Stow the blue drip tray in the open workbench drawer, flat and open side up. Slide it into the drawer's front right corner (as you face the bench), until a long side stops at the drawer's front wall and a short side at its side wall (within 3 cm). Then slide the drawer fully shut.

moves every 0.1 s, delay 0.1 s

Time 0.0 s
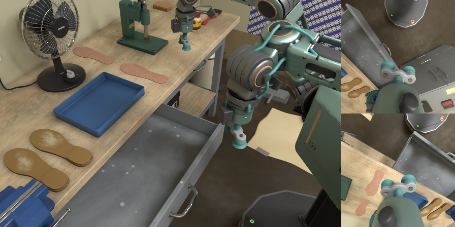C542 R513638492500600500525500403040e572577449 L538626370499600500525500403040e606575340

hold
R496503500500499500500
R490507499500496500500
R480514498500492500500
R469522497500489500500
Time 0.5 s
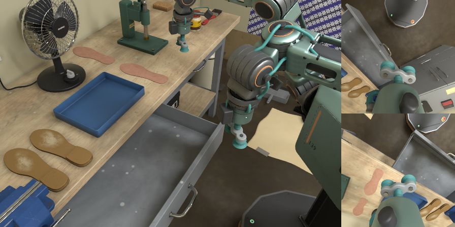C542 R510640491500600500529500404040e570578450 L539626370499600500525500403040e606575340

R461528497500487500500
R457531497500485500500
R456532497500484501500
R456532497500483501500
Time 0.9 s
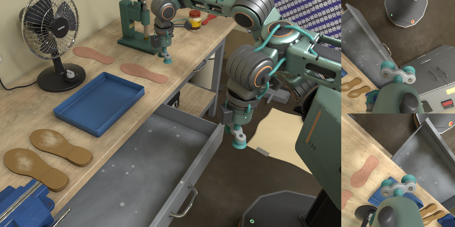C542 R490654490501600500551500414040e554590457 L538626370499600500525500403040e606575340

R455531497500483501500
R455532497500484501500
R455533496500484501500
R454533495500483501500
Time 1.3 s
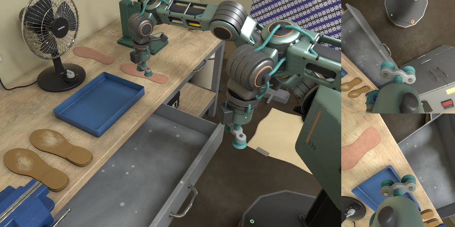C542 R473666488501600500569500427040e544602466 L538626370499600500525500403040e606575340

R456531496500484501500
R459528498500486501500
R468521498500489501500
R479514498500492501500
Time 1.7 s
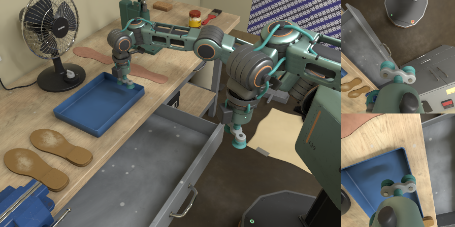C542 R455679487501600500583499445040e534628478 L538626370499600500525500403040e606575340

R488508499
hold
hold
R499499499500499501500
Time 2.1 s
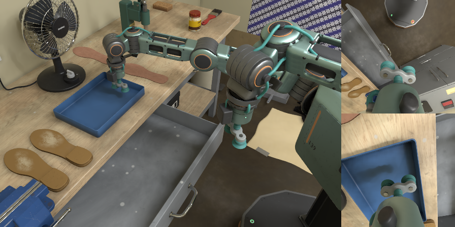C542 R451682487501600500586499449040e531638478 L538626370499600500525500403040e606575340

hold
hold
hold
R500506500
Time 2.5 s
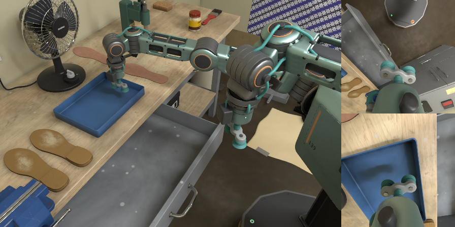C542 R451682486500600500586500450040e531638478 L538626370499600500525500403040e606575340

R500513499
R500521498
R500526497
R500525497
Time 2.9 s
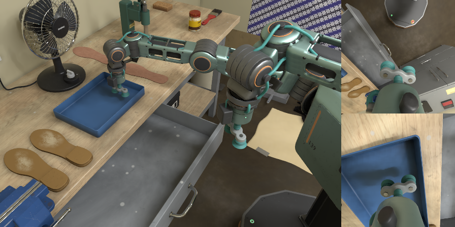C542 R451689486500600500586500450040e531640478 L538626370499600500525500403040e606575340

R500519498500500500460
R500515499
R500511500e499509501
R500506500
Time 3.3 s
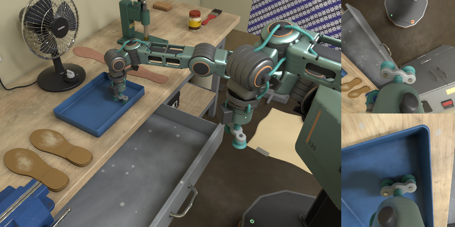C542 R450698485500600500586500450000e530643477 L538626370499600500525500403040e606575340

hold
hold
R500501501
R500496501
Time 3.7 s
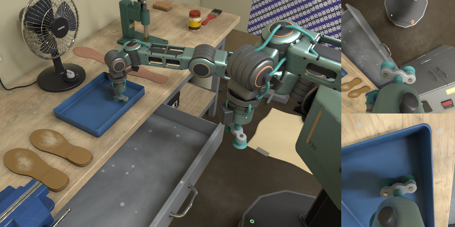C542 R451698485500600500586500449000e530645477 L539626370499600500525500403040e606575340

R499488501
R499478500
R500472500
R500475499
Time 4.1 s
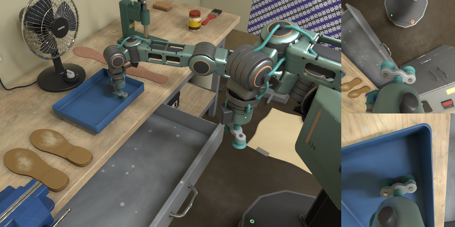C542 R450692485500600500586500449000e530643477 L538626370500600500525500403040e606575340

R500483500
R500491500
hold
hold
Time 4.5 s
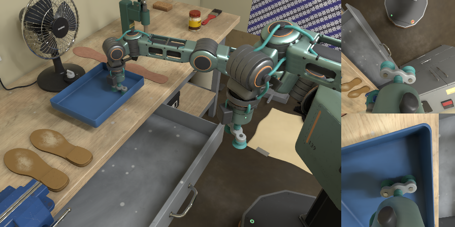C542 R451685485500600500586500449000e531639477 L538626370499600500525500403040e606575340

hold
R499500500e500498499
Re502487496
Re504478493
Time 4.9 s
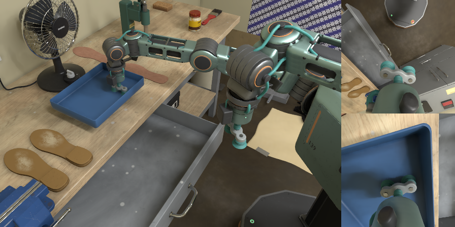C542 R450686485501600500586499450000e531636476 L538626370500600500525500403040e606575340

Re504478492
R500498501500500501500e503481492
Re503485493
R503500498
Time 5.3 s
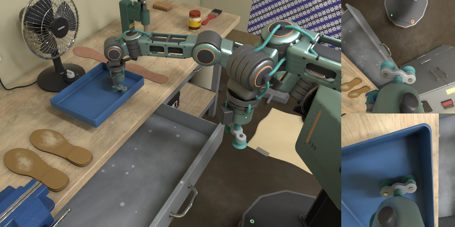C542 R451685485500600500586500449000e532629473 L538626370500600500525500403040e606575340

R509500494
R519498488
R530498482
R538498477
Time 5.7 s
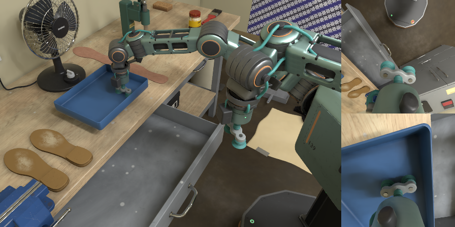C542 R456686481500600500586500450000e535620470 L538626370500600500525500403040e606575340

R543498475e526453477
R546499474
R546499473
R545499472
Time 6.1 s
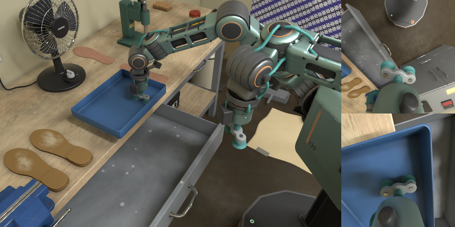C542 R478685469499600500586501450000e549595457 L538626370500600500525500403040e606575341

R545500472
R545500472
R545500472499501499500
R545502472
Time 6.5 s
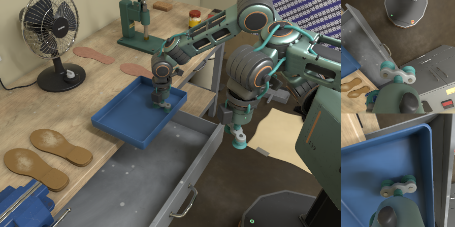C542 R496685458499600501586501450000e559586449 L538626370500600500525500403040e606575340

R544505473
R537516477
R524532485
R512543492
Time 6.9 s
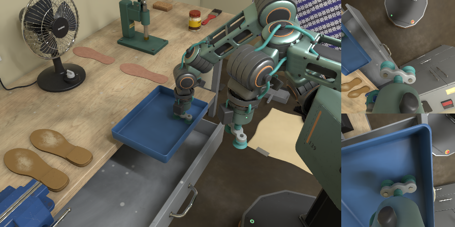C542 R514693448500600500586500449000e567582440 L539626370499600500525501403040e606575340

R504549497
R501550499
R500549500
R500547500
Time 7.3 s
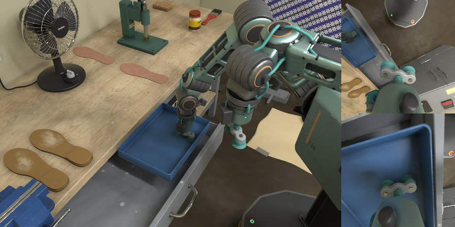C542 R515712447501600500586499449000e557590439 L538626370499600500525500403040e606575340

R500545500
R500538500
R499528500
R500520500
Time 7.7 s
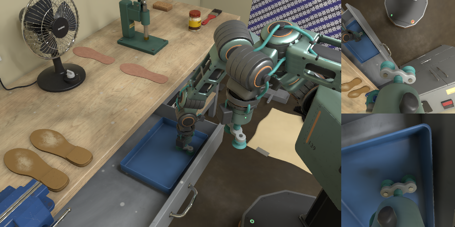C542 R515731447501600500586499449000e545604438 L538626370499600500525500403040e606575340

R501515500
R503509502
R507504506
R513503511
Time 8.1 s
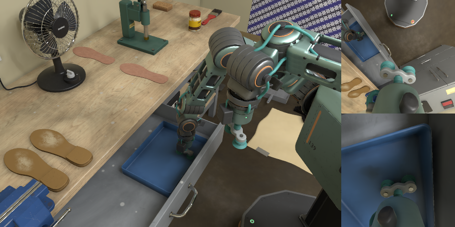C542 R516736448500600500586500449000e541609438 L539626370499600500525501403040e606575340

R518503516
R519503517
R517503514500500500500
R513503511
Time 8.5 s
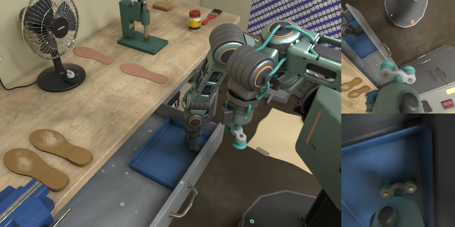C542 R523736453500600500586500449000e541608441 L539626370499600500525500403040e606575340

R510503509
R507503506
hold
hold
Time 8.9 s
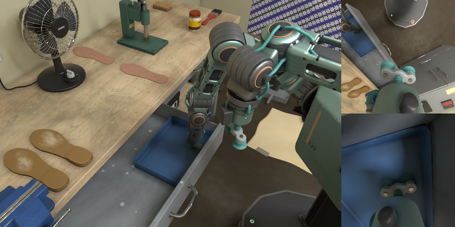C542 R526736456500600500587500450000e541607442 L538626370500600500525501403040e606575340

hold
L500500501
Re498498522
R504503503e498495544
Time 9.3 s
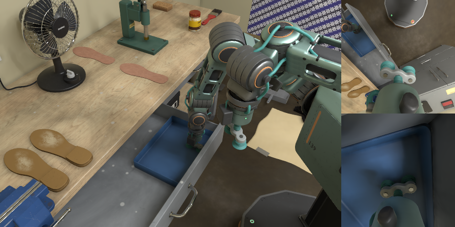C542 R526736456500600500587500450000e541608442 L538626370499600500525501403040e606575340

Re498499553
Re499504555
R504503504e500509556 L500499501
Re501514555
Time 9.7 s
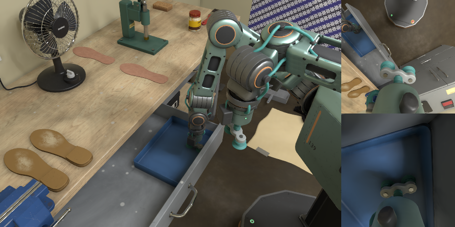C542 R526736456499600501587501450000e541606462 L538626370500600500525501403040e605575340

R504503503e502518553
Re503523551
Re504527548
Re505530545
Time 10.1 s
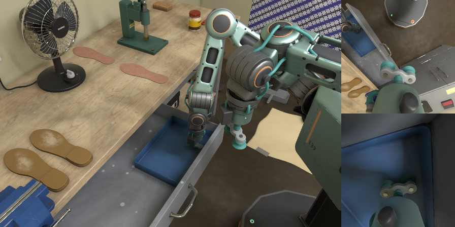C542 R526736456499600501586501450000e542613483 L538626370500600500525501403040e606575340

R504503503e505533541
R504504503499500499530e505533535
R502504502e503523521 L501500501
R500503500e501510507
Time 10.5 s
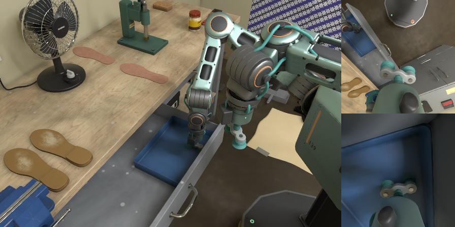C542 R526736456500600501586501450040e544626501 L538626370499600500525500403040e605575340

R499496500e502500502
R499485499e506492505
R500471499e512483508
R500458499e517476508
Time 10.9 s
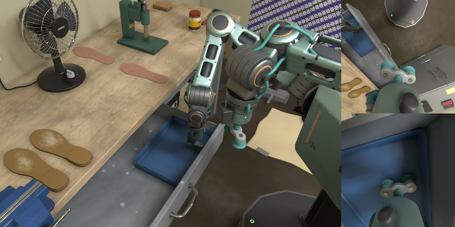C542 R526730456500600500586500450040e547623503 L538626370500600500525500403040e606575340

R500450499e520471507
R500447497501500500500e520470504
R502450487503497502500e514469492
R503455475505494503500
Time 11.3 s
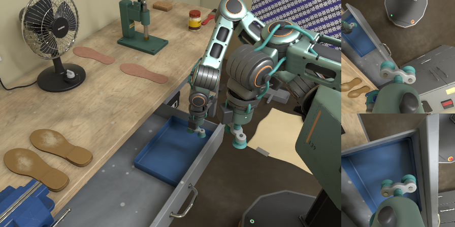C542 R526710454499600500587501450040e553614505 L538626370500600500525500403040e606575340

R503468461507490504500
R504482451509488506500
R505491447510487507500
R505495447509486507500e490484430
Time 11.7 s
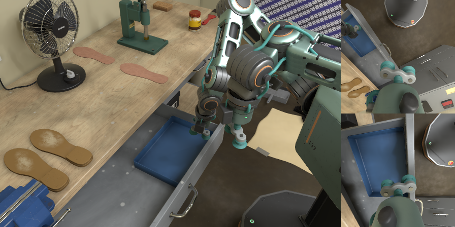C542 R528698436490599511593514465040e552600487 L538626370500600500525500403040e606575340

R506500452509486507500e493492434
R506506458509486508500
R506513466509486508500
R506518473509486508500
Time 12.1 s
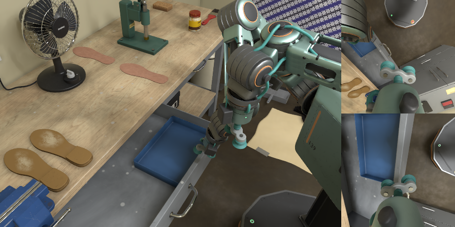C542 R530699416475594522595528489040e549595456 L538626370500600500525500403040e606575340

R506524481509486508500
R506530488509486507500
R506534495508486507500
R506534500508488507500e495529460
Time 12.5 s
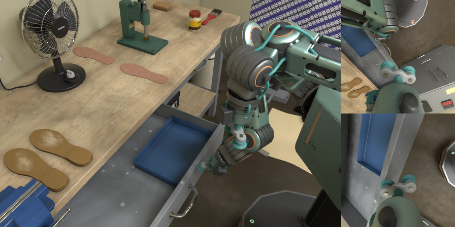C542 R533713408458586528590539517040e549604427 L538626370499600500525500403040e606575340

R505527503506491505500e496526470
R503519504504494503500
R501510503502497502500
hold
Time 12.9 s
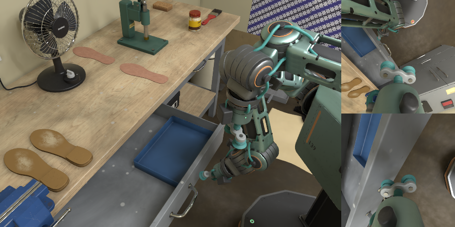C542 R535722409450582529586542528040e548611418 L538626370499600500525500403040e606575340

hold
hold
R496500503
R490500506
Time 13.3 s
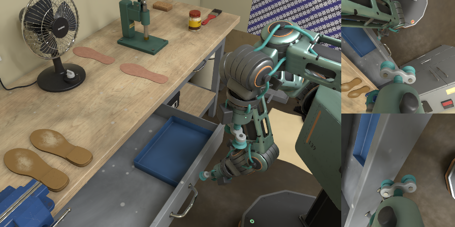C542 R534722410450582529586543528040e548612417 L538626370499600500525500403040e606575340

R486500508
R484500509
R481499511501500503500
R476500514503500505500
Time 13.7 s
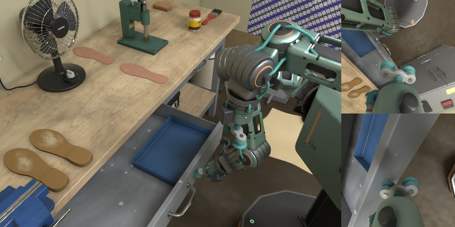C542 R529722413449581529586543528040e546612421 L539626370499600500525500403040e606575340

R469501518504500508500
R462500522506500510500
R457499526507500512500e492513502
R454499528507500513500e491516502
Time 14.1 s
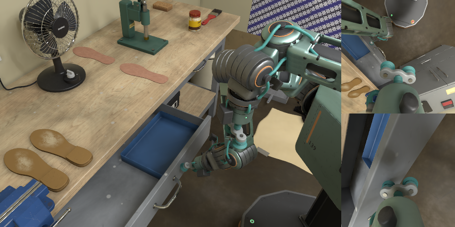C542 R515722421439572535579552532040e544615422 L539626370499600500525500403040e606575340

R453499528508500513500e490520502
R453499528508500514500
R454499528507500514500
R454499528507500514500
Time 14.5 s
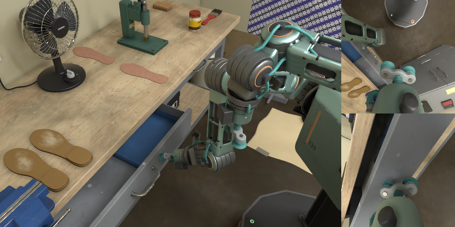C542 R492722435425551542566564540040e538625423 L538626370499600500525500403040e606575340

R454499527507500513500
R455499527507500513500
R455499527507500513500
R456499527507500513500
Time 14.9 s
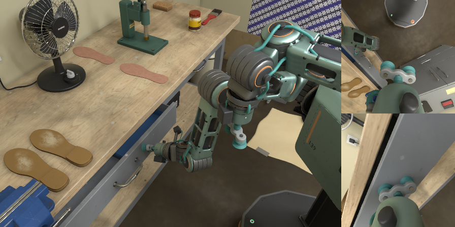C542 R474722445418533547554570547040e535634423 L538626370499600500525500403040e606575340

R461499524506500511500
R468500520505499509500
R477501515503499506500
R485501510502500503500
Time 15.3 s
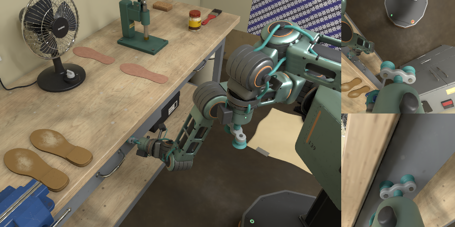C542 R457722455414514549542573553040e532649427 L538626370499600500525500403040e606575340

R488500507501500502500
R490500506
R491501505
R492500506e498500507
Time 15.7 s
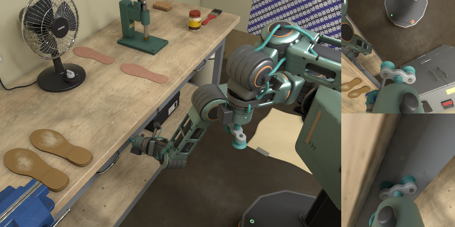C542 R453722458414512549541574554040e531651428 L538626370499600500525500403040e606575340

R495499504e498498507
hold
R495499503
hold
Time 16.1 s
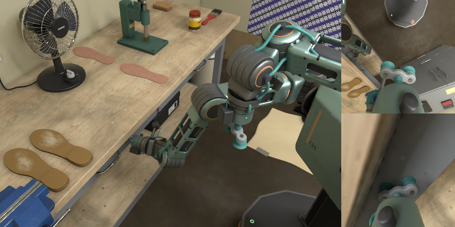C542 R452722458413512549541573554040e531652429 L539626370499600500525500403040e605575340

R496499503
R501499500
R509499495
R521500488
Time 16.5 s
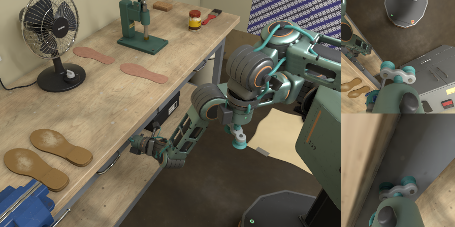C542 R453722458413512549541574554040e531652429 L538626370500600500525500403040e605575340

R531500482
R535500478
R534500479e511496474
R526500484e511499475
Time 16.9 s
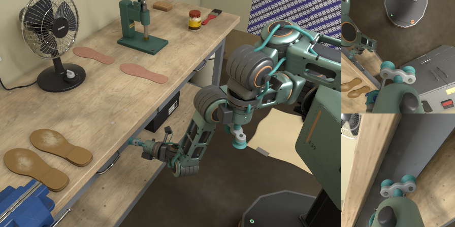C542 R468722449413513548541574554040e534649420 L538626370500600500525500403040e605575340

R517500490e509500481
R509500495e506499488
Re502500496
hold
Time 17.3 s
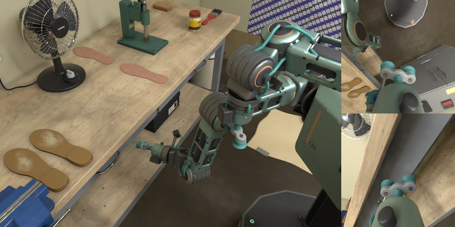C542 R473722446413512548541574554040e537649415 L538626370499600500525500403040e606575340

hold
hold
hold
hold
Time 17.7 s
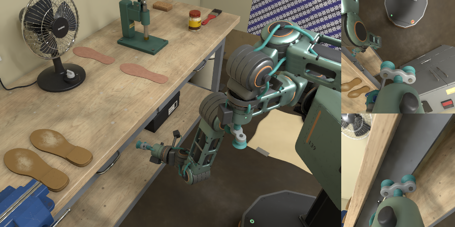C542 R473722446413512549541574554040e537649415 L538626370499600500525500403040e606575340

hold
hold
hold
hold
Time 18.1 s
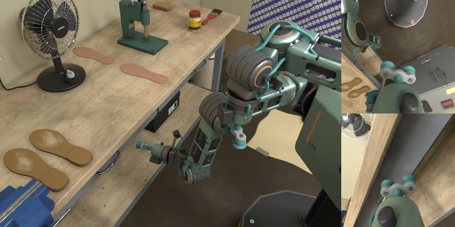C542 R473722446413512549541574554040e537649415 L538626370499600500525500403040e606575340

hold
hold
hold
hold
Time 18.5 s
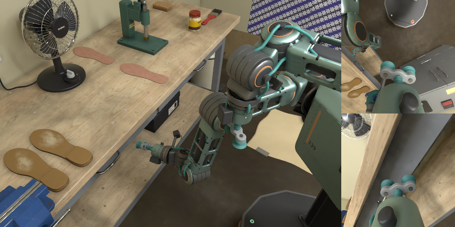C542 R473722446413512549541574554040e537649415 L538626370499600500525500403040e606575340

hold
hold
hold
hold
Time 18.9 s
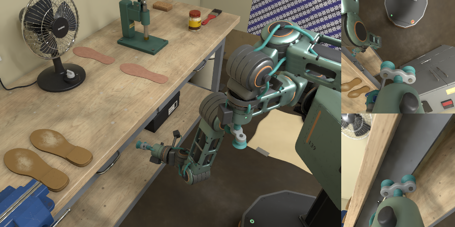C542 R473722446413512549541574554040e537649415 L538626370499600500525500403040e606575340

done
